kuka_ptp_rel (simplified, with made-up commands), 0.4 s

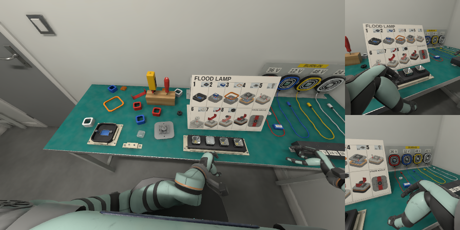R joints -35 37 35 122 84 -52 50, 302 -474 117, 45 53 -72, 76 -65 0, 34, tips 13 8 104, 13 71 106, 6 37 62. L joints 11 0 -69 122 5 -89 112, 237 -165 109, -1 -70 -72, -100 1 1, 34, tips 12 -7 104, 12 -71 105, 5 -36 62. Torso joints 278. Base. Camera 111 4 597, 59 5 -80, 7 -100 -1

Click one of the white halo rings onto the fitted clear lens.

R: PTP_REL {A1 -0.16, A2 -0.09, A3 0.09, A4 0.21, A5 -0.01, A6 0.03, A7 0.00}
R: GRIP(34.4)
L: PTP_REL {A1 0.08, A2 1.18, A3 0.75, A4 1.11, A5 0.98, A6 0.23, A7 -0.64}
L: GRIP(35.2)
L: SET_thumb({thumb_x -0.1, thumb_y 2.3, thumb_z 0.0})
L: SET_index({index_x -0.1, index_y -3.5, index_z 0.0})
